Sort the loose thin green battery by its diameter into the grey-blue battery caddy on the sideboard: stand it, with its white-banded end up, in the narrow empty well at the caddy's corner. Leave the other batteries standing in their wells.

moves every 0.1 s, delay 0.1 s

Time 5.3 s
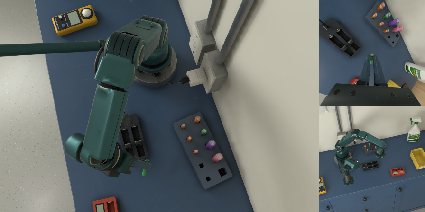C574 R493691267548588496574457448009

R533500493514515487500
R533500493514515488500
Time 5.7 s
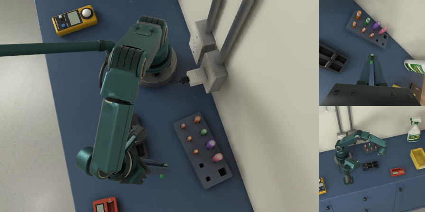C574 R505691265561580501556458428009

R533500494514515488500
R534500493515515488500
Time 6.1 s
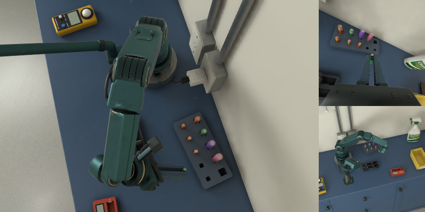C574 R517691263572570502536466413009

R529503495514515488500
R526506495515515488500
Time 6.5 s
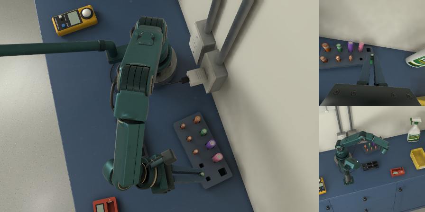C574 R527692261581558500515479403009

R514511498513513490500
R509511499511511492500
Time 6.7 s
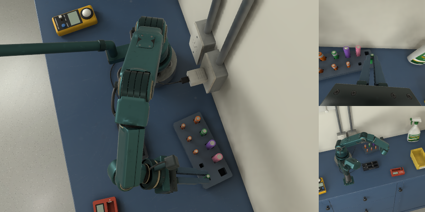C574 R531694260585552498505488401009

R505511499508508494500
R503509499505505496500
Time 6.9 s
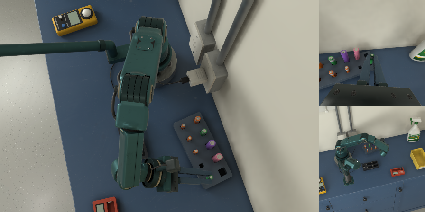C574 R533696260588548496497495400009

R501506500
R500503500
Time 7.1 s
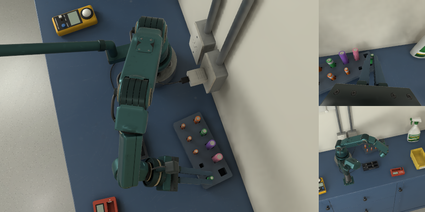C574 R534698260589545494494499400009

hold
hold
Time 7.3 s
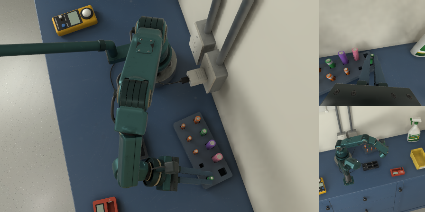C574 R534699260589545494493500400009

hold
R500501500
R500503500
R500504500
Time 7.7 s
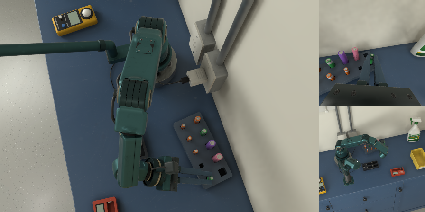C574 R534699260589545494493500400009

R500504500
R499504500
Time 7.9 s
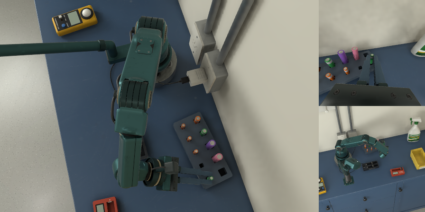C574 R534700260589545494493500400009

R499504500
R500505500
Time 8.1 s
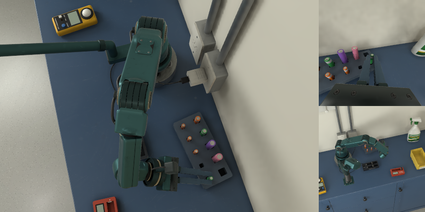C574 R534700260589545494493500400009

R500506500
R500507500
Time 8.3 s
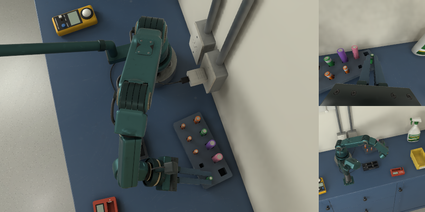C574 R534701260589545494493500400009

R500507500
R500507500
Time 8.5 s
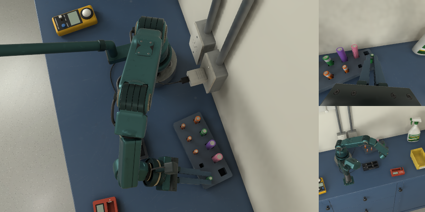C574 R534702260589545494493500400009

R500507500
R500505500
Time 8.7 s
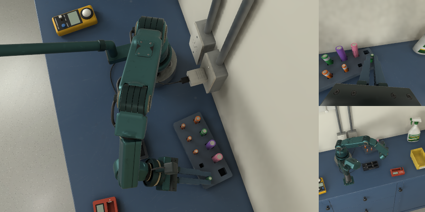C574 R534704260589545494493500400009

hold
hold
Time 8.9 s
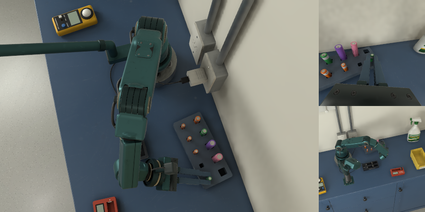C574 R534705260589545494493500400009

hold
R500501500500500500517
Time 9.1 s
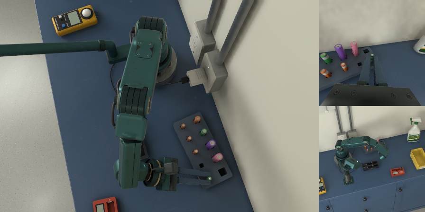C574 R534705260589545494493500400009

hold
hold
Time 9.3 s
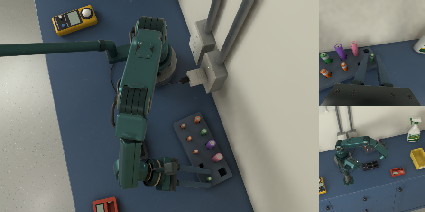C574 R534705260589545494493500400026

hold
R498496500
R494491500
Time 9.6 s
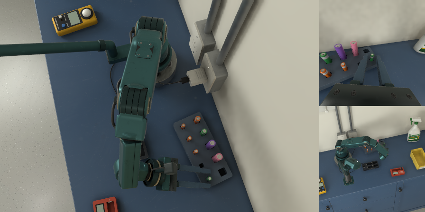C574 R534705260589545494493500400026

R488482501
R482472501
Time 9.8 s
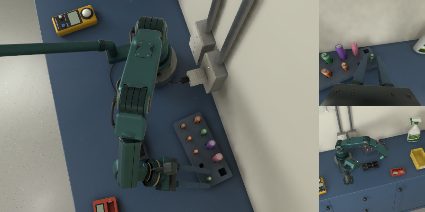C574 R533704260589545494493500400026

R478465502
R477462502
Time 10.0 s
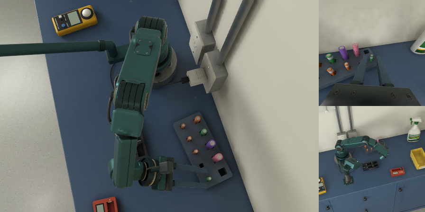C574 R530700260589545494493500400026

R480465502500499500540
R485472501500499500540
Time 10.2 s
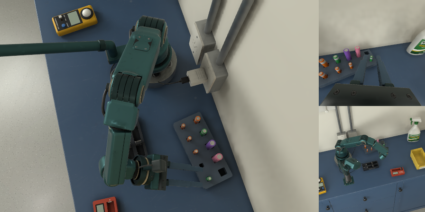C574 R526693260589545493493500400026

R491482500500500500540
R496491500500500500516
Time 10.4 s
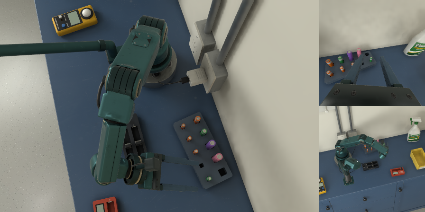C574 R523687261589545494493500400064

hold
hold
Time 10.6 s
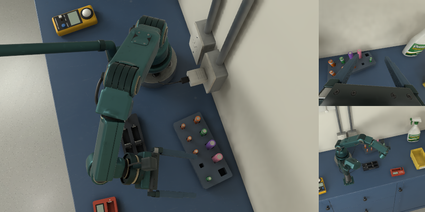C574 R522685261589545494493500400080

hold
hold
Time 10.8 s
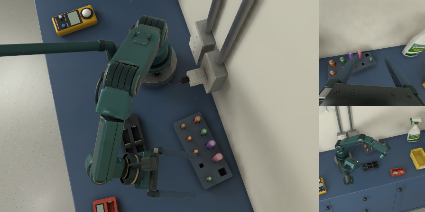C574 R522685261589545494493500400080

hold
hold
